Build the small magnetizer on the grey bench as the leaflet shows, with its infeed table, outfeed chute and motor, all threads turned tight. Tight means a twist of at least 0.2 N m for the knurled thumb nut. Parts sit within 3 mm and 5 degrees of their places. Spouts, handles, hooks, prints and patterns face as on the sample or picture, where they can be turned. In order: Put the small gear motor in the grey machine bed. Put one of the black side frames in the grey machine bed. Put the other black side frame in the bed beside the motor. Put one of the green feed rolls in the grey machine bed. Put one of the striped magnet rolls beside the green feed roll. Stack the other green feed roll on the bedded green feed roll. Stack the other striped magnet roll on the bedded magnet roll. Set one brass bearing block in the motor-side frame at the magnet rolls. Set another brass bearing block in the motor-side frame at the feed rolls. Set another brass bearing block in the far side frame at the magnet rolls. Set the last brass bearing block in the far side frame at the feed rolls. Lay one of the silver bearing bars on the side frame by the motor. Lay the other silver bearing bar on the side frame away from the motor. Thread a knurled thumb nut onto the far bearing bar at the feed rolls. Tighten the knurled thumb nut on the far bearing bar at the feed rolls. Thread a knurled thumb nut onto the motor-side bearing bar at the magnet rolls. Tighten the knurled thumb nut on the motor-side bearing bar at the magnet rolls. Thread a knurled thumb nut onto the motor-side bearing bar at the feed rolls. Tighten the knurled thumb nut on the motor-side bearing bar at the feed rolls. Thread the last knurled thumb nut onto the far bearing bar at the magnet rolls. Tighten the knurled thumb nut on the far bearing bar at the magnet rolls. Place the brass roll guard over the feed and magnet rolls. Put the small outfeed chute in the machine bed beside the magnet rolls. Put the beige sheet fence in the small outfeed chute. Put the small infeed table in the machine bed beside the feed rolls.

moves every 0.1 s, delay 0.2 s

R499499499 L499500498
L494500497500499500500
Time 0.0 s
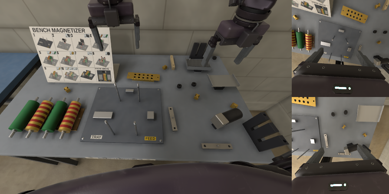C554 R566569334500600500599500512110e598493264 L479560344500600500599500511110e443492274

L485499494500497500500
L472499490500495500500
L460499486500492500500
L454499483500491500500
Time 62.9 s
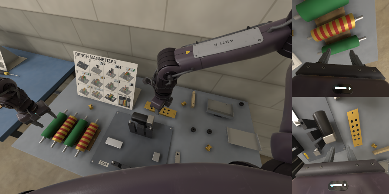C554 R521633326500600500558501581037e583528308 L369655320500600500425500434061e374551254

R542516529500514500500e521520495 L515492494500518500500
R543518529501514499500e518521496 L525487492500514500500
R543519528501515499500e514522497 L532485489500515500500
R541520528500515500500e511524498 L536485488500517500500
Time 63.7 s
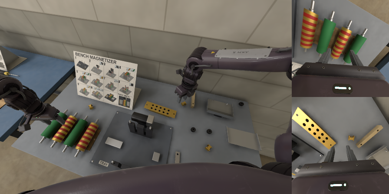C554 R557650352500600499588501547037e599543303 L388647313500600500400500502061e372549247

R513521508501505500500 L529513490500516499500
R505511502 L520518492499512499500
L511518495500507500500
R499499499 L504511497500503500500
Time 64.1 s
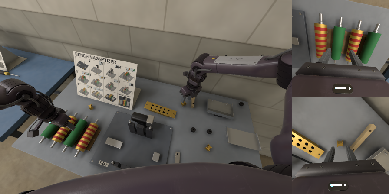C554 R566661358500600499593501537037e598549304 L402651309500600500404500527061e372549248

hold
hold
hold
hold
hold
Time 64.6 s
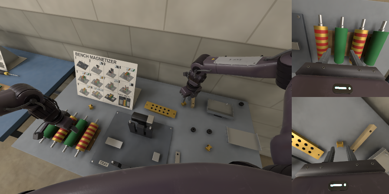C554 R566661358500600500593500537037e598550305 L403655308500600500405500531061e373550250

R499500499 L501499499
hold
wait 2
L501505499
L501512500
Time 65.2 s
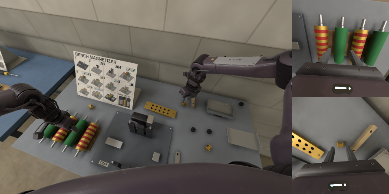C554 R566661358500600500593500537037e598550305 L403655308500600500405500531061e373550250

Re497502502 L501516500e502509507
L501517498
L500518498
L500517499
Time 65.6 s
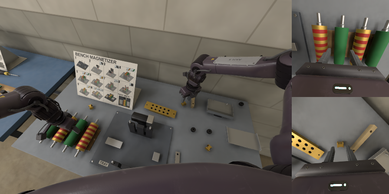C554 R566661358500600500593500537037e598550305 L404659309500600500405500531061e374552252

L501515499
L501511499
L500506499
hold
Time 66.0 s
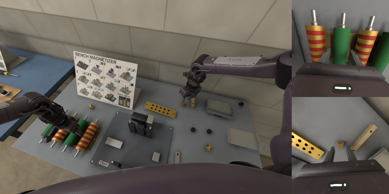C554 R566661358500600500593500537037e598550305 L404667308500600500405500531061e375555255

hold
L501498499501499500460
L501499499501499500460
L500499499500500500460
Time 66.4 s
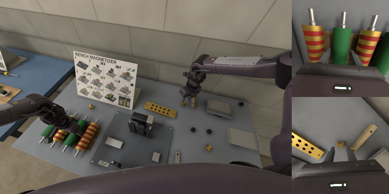C554 R566661358500600500593500537037e598550305 L404669308500600500405500531061e375556255

hold
L500499500500500500460
L500499500500500500490
L500499500500500500490
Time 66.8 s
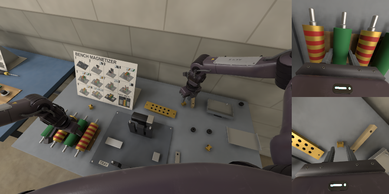C554 R566661358500600500593500537037e598550305 L404669308500600500405500531047e375556255

L501499500500500500490
hold
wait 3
L501491499
L502481499
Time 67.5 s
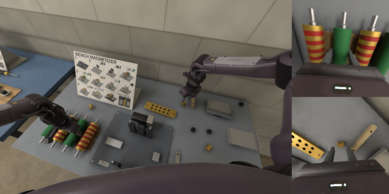C554 R566661358500600500593500537037e598550305 L404669308500600500405500530047e375556255

L508470498
L517462495
L529461491
L540465489500501500500
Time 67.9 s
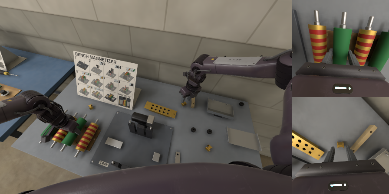C554 R566661358500600500593500537037e599550304 L405664308500600500405500531047e374554252

L546469488e506489516
L548471488500501500500
L548473487
L549475487
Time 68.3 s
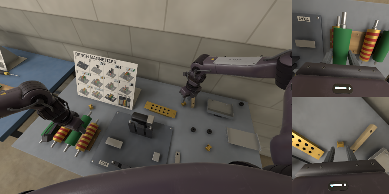C554 R566661358500600500593500537037e598550305 L421647304500600500405500531047e374550254

L550477487e520482536
L550478486e529472540
L550479486e534473540
L551481486e537473538
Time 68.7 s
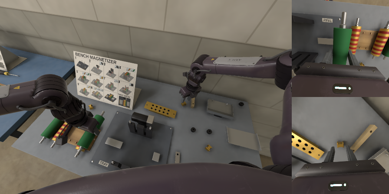C554 R566661358500600500593500537037e598550305 L442637298500600500405500532047e380545266

L551483485e544475536
L550486484500499500500e547482534
L551493484e550493533
L550502484e552503531
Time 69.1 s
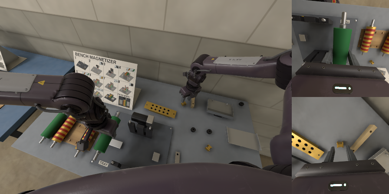C554 R566661358500600500593500537037e598550304 L464629292500600500405500532047e397533283

L546513484e552511527
L540522486e547517522
L526524490e534518514
L512521494e519515507
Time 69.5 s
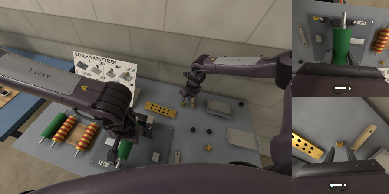C554 R565661358500600500593500537037e598550305 L486631286499600500405499531047e420533297

L502511497
hold
hold
L500498499
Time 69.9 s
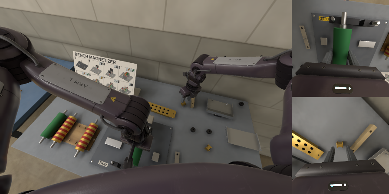C554 R565661358500600500593500537037e597550304 L493640283499600500405500531047e430539301

hold
L500501500
L499504500500499500500
L499505499
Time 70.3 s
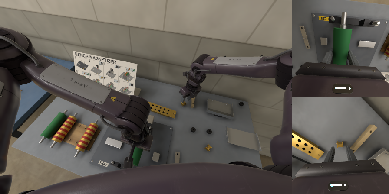C554 R565661358500600500593500537037e598550304 L493640283500600500405500531047e430539301

L499504498
L499501498
hold
hold
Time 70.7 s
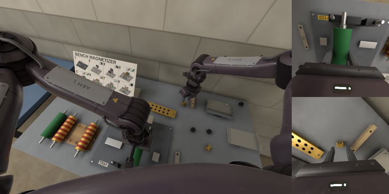C554 R565661358500600500593500537037e598550304 L493643283500600500405500530047e431541302

hold
hold
L499498498
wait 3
L499506499
L499515499
L499524499
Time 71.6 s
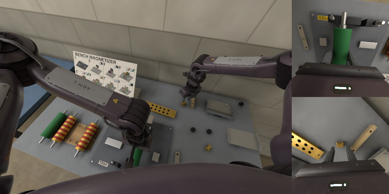C554 R565661358500600500593500537037e598550304 L493643283500600500405500530047e431541302

L499528499
L499529499
L499527498
L499521498
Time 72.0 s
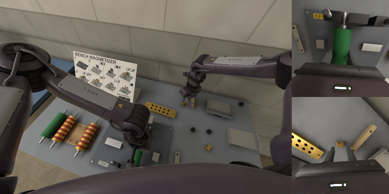C554 R565661358500600500593500537037e598550304 L493652283500600500405500530047e433548303

L499513499
L499504499
hold
L499498499
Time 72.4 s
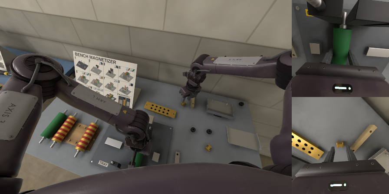C554 R565661358500600500593500537037e598550304 L493664283500600500405500530047e434555303

hold
L499500499500500500510
L499500499500500500509
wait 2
L499498499
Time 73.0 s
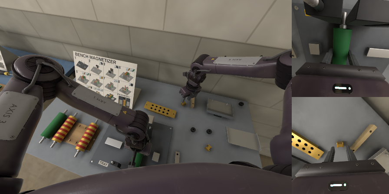C554 R565661358500600500593500537037e598550305 L493665283500600500405500530047e434556303

L499488499e499490500
L498478499500500500506e497482500
L492470500
L483465503
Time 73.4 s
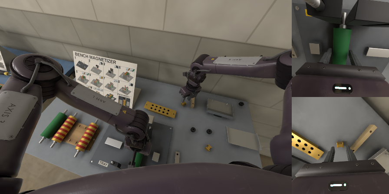C554 R565661358500600500593500537037e598550304 L493664283500600500405500530056e434554303

L468469507
L457476510
L450484511
L448490512
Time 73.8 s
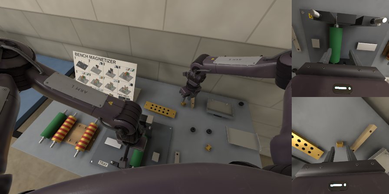C554 R565661358500600500593500537037e597550305 L488650285500600500405500530057e423543301

L448494512e450489466
L449496512e453498463
L449497513e454507459
L448499513e459514457
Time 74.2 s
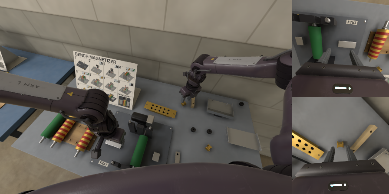C554 R566661358500600500593500537037e598550304 L464644291500600500405500530062e400537287

L447502512e464515456
L448505512
L451512512e481513468
L457519511e486517475
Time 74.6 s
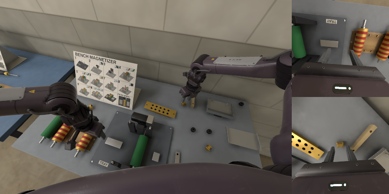C554 R566661358500600500593500537037e598550305 L441644297500600500405500530062e382542268

L470522507e492516486
L484519504e498514497
L494511501
hold
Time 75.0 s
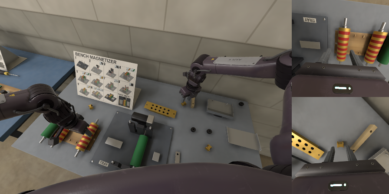C554 R566661358500600500593500537037e598550305 L423651302500600500405500530062e375548256

L501499499
hold
hold
hold
